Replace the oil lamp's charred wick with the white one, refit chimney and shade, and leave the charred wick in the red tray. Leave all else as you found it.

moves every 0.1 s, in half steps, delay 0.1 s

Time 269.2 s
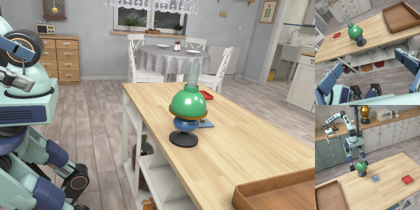C522 R438531359573551545543515411138e330478393

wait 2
R502500502
R506500503502500502500
R509500506503500505500e517482497
R513500508505500507500e523476498
R516502511507500507500e527472499
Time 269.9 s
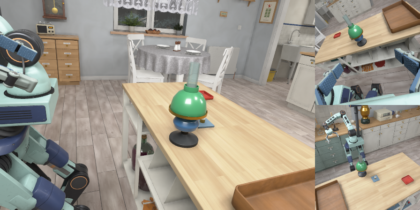C522 R439530360572552546543518412138e333475392

R518500513506500509500e531468498
R522500514506500511500e537464499
R525502517508500512500e545460500
R527504517508502514500e550456503
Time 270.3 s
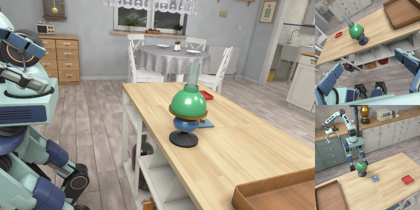C522 R443531363568555548541526413138e341468392

R531502520509502516500e556452506
R533502522509504516500e563452510
R535504521507504518500e570452515
R536506523507506518500e574452518
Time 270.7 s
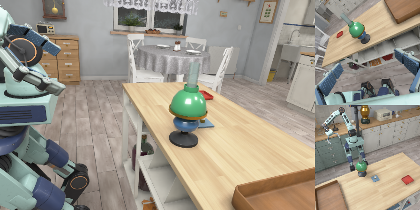C522 R450531367563559551536536414138e355457394

R540506524507508520500e581452523
R540508524505508519500e586456530
R542510524503508519500e589460537
R542510524503510519500e592464543
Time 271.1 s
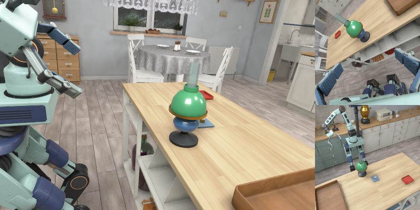C522 R459533372556566550525544414138e373448400

R543510522501512518500e593468550
R545510522499512518500e593474558
R545510522497514518500e594482564
R545512520495514517500e591488572
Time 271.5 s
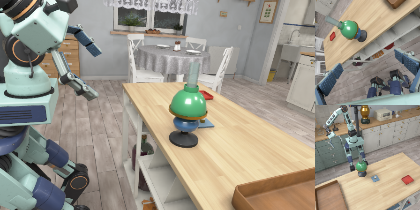C522 R468535377550573546512547412138e393442412

R545512520491514515500e588496575
R545510520490514510500e584504583
R543512518488516510500
R546508517486514508500
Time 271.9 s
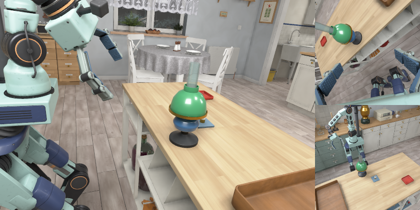C522 R478537381547581535497541409138e412443430

R543506518487512506500e562524583
R541504518485512503500e559530586
R543502518483512503500e553536589
R541500518484510501500e543540585
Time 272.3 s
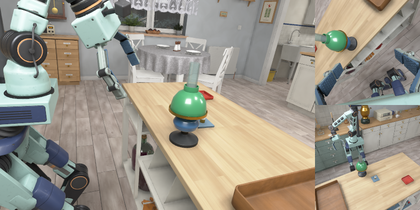C522 R488538385546586521486531406138e425449449

R540498517484508497500e538546582
R537496519483508495500e530548581
R537494521483506495500e522548577
R535492521485506495500e518548568
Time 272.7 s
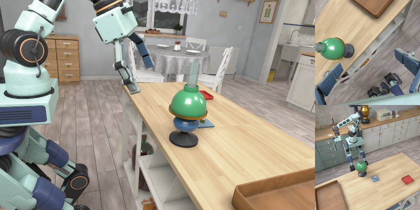C522 R496537390548587507481518404138e431459467

R531492518485504495500e515548562
R529490520487502494500e510548557
R527490519487502494500e505544550
R525490519489502494500e504542545
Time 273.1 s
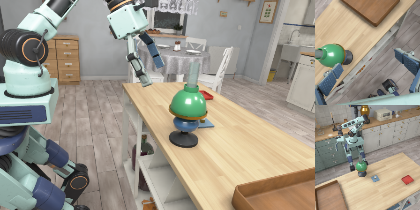C522 R503535394551586496478509403138e434470479

R523492518489502492500e501538541
R518494515491500492500e500534533
R514492515493500495500e499528526
R512494512494500497500e498522520
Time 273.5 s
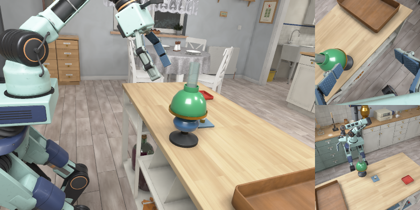C522 R507533398555583489478502403138e434477487

R508496510496500497500e499516514
R505498505
hold
R502500500
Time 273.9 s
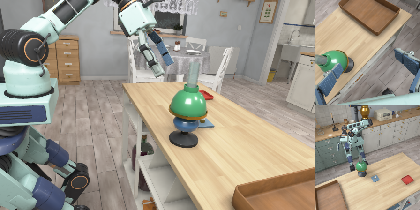C522 R509533400557581487478500403138e434480489

R500500500498500500500
R500500500
hold
B501501500
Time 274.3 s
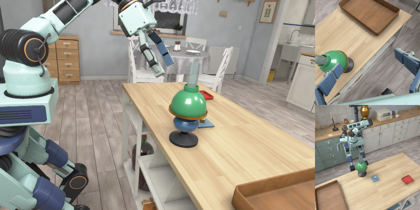C522 R509533400557581487478500403138e434480489

B503505500
B506512500
B510518500
B513523499
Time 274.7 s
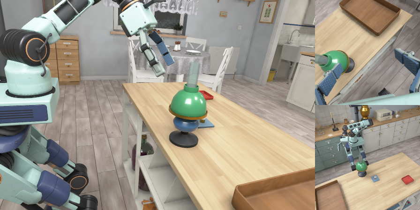C522 R510533403557581487478500403138e435480494

B515527499
B517531499
B519533499
B520535499
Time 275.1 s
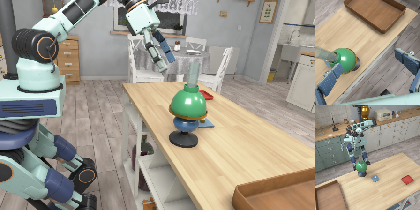C522 R512533417557581487477500403138e438480509

B520536500
B519535500
B519534499
B517531499
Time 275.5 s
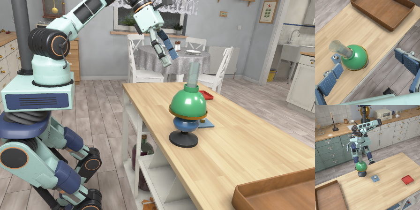C522 R516533434557581486477500403138e441480526

B515528499
B513524499
B511518500
B508512500
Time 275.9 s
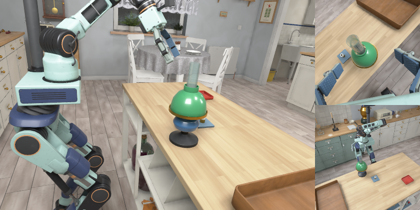C522 R518533447557581486477500403138e444480538

B504506500
hold
hold
hold
